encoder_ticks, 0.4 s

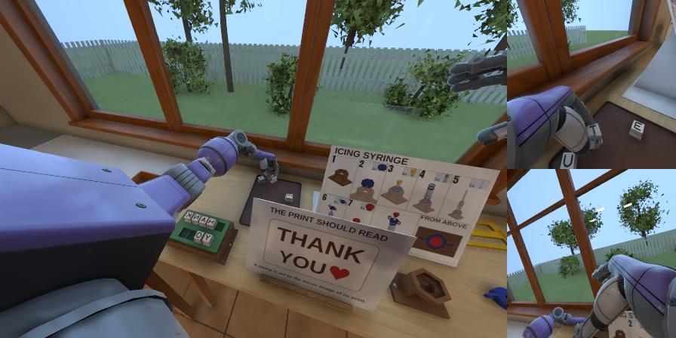R joints 72 39 -21 118 -92 64 -127, 428 -34 492, -11 85 -52, 89 32 33, 96, tips 15 -12 123, 21 106 124, 4 106 125, -13 107 122. L joints 54 36 -19 50 81 -66 -23, 571 310 61, -11 -48 -87, -97 23 0, 8, tips 15 -31 124, 16 -63 125, 6 -44 67, -10 -41 58. Torso joints 516. Base. Camera 98 51 560, 60 46 -65, 61 -79 0
2864,2497,1804,3387,996,2780,602,96,15,-12,123,21,106,124,4,106,125,-13,107,122,2664,2460,1834,2615,2966,1300,1784,8,15,-31,124,16,-63,125,6,-44,67,-10,-41,58,516,0,0,2048

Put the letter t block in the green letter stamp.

2865,2497,1804,3388,996,2780,603,96,15,-12,123,21,106,124,4,106,125,-13,107,122,2662,2483,1840,2676,2963,1276,1836,0,19,-59,113,20,-34,112,6,-45,63,-10,-43,56,515,0,0,2048
